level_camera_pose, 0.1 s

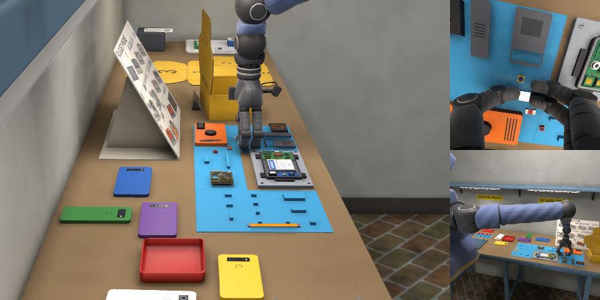R 71 618 1809, 0 100 0, 16 0 -99, 16, tips 0 -20 159, 15 19 161, -15 19 160. Base. Camera 622, 1 33 94, 100 -3 0
R518655702500600500516500401016t500500500i500500500m500500500 B500500500

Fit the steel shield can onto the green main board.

R518655702500600500516500401012t500503500i500497499m500498499
